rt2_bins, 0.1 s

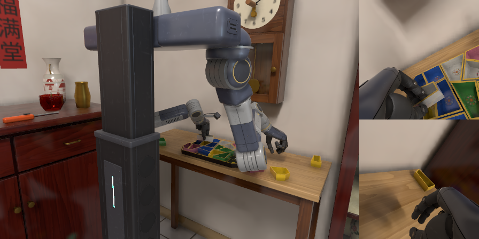R 559 -233 67, 18 1 -98, 59 -80 10, 12, tips 15 33 124, 24 60 125, 6 61 125, -10 40 66, -21 39 60. L 492 114 80, 21 7 -97, -93 -29 -22, 0, tips 15 -39 124, 24 -54 125, 7 -54 125, -11 -43 56, -22 -42 51. Base. Camera -550 -532 452, 77 60 -22, 62 -79 1

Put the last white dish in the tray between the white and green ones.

0 139 111 128 131 127 118 222 128 128 128 128 128 128 128 128 128 128 128 128 128 128 128 126 109 128 129 128 120 254 128 128 128 128 128 128 128 128 128 128 128 128 128 128 128 128 128 128
